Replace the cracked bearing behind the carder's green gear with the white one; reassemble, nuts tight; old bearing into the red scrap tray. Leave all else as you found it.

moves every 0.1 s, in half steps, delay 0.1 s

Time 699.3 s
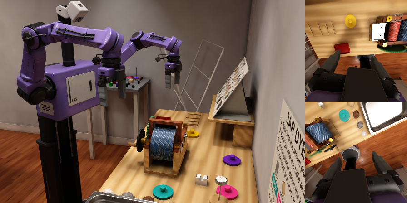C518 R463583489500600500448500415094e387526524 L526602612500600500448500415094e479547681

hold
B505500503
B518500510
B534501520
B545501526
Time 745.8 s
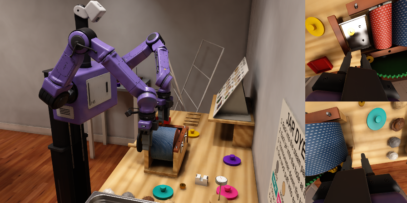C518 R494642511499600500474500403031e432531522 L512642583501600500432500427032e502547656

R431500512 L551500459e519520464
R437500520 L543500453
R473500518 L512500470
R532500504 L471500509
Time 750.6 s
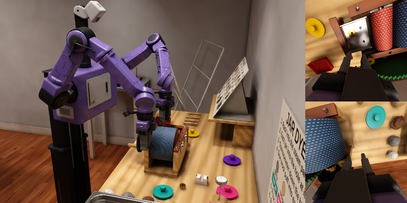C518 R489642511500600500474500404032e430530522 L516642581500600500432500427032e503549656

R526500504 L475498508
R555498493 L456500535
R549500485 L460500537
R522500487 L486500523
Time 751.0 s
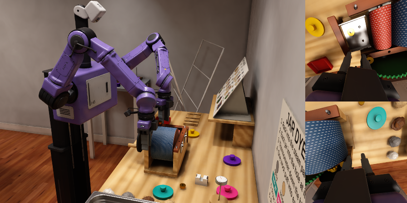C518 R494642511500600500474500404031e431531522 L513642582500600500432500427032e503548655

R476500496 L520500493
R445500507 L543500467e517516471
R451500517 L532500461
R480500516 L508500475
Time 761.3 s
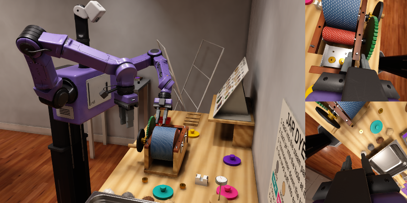C518 R473611499500600500564500423032e394529497 L509643576484580442404500526026e502575687

hold
L500500500500502500474
hold
hold
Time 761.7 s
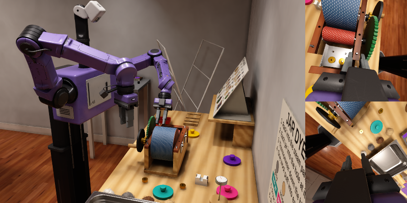C518 R473610499500600500564500423032e394529497 L509643576484580442404500527019e503575687

hold
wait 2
L500482500
L500462500
L500432500
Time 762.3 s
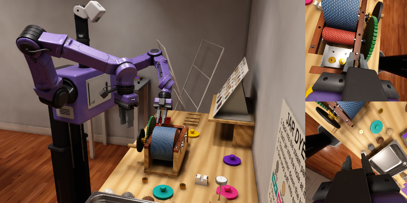C518 R473611499500600500564500423032e394529497 L509642576484580442404500527018e503574687

L499412506
L495392519500504500500e474492529
L490388539500508500500e465502543
L489412571500516500500
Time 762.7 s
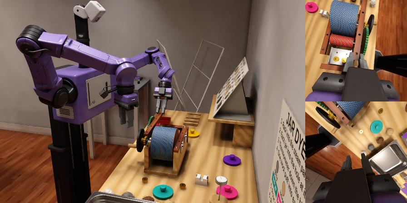C518 R473611499500600500564500423032e394529497 L508626578483580443404500528018e499571690

L488452598500520502500
L497502614500528502500
L506544617500532502500
L522580602500536502500
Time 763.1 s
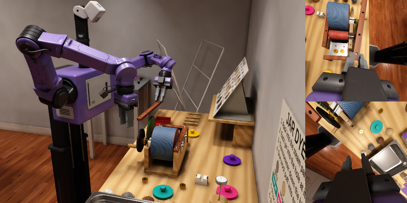C518 R473610499500600500564500423032e394529497 L507618595476580445408500540018e490579701

L533602582502536500500
L539622557502532500500
L537634534502526500500
L529644517502520500500
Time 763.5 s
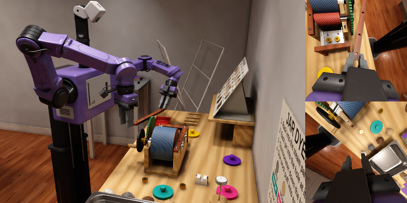C518 R473610499500600500564500423032e394529497 L513636608464580451419499558018e486587706

L520646509500514498500
L511638505
L505626503
L500598502
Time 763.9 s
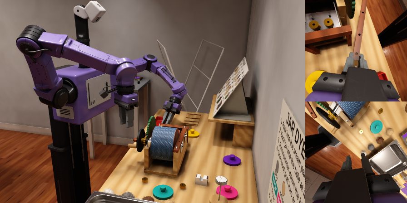C518 R473611499500600500564500423032e394529497 L516661610460580455424499565018e493585700

L500568500
L500536500
L500516500
hold
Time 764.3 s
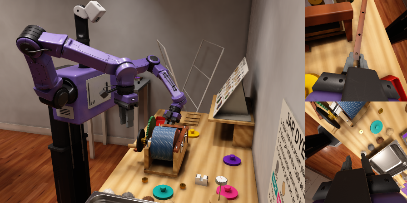C518 R473611499500600500564500423032e394529497 L517673610461580454424500565018e498587696

hold
hold
L500500500500500500510
hold
hold
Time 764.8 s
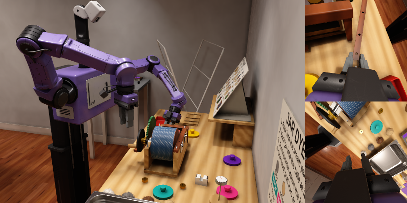C518 R473611499500600500564500423032e394529497 L516673610461580454424500565029e498587696

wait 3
L508480510
L518460519
L531436516500498500500
L539426499500496500500e495492505
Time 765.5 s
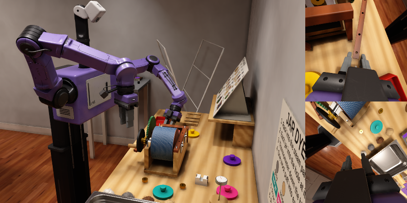C518 R473611499500600500564500423032e394529497 L518670611461580454424500565028e496587697

L548418462502486500500
L555418429502478500500
L556422407500466500500
L552430397500458500497
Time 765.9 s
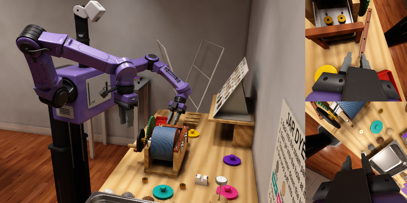C518 R473610499500600500564500423032e394528497 L526656607464580452419499559028e497583696

L549434393498456500500
L547438392498458500500
L546442396498468500500
L540450403500476500500
